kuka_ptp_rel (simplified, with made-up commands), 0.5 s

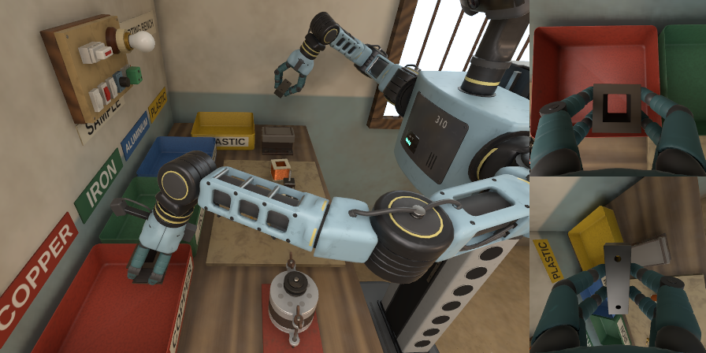R joints 112 95 -83 131 81 -99 -126, 406 -404 249, 45 -23 -86, -81 31 -50, 23, tips 18 -19 130, 19 20 131, -19 20 131, -19 -19 131. L joints 86 24 -80 50 -109 70 -65, 717 207 114, 44 -2 -90, -5 -100 0, 48, tips 19 31 130, 19 -33 131, -19 -33 131, -19 31 131. Torso joints 670. Base. Camera 535 562 564, -7 -81 -58, -100 5 4

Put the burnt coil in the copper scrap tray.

R: PTP_REL {A1 0.01, A2 0.08, A3 0.01, A4 0.05, A5 0.01, A6 0.01, A7 -0.03}
R: GRIP(8.3)
L: PTP_REL {A1 -5.57, A2 -0.75, A3 -1.33, A4 -2.04, A5 -1.26, A6 -6.53, A7 0.12}
L: GRIP(33.2)
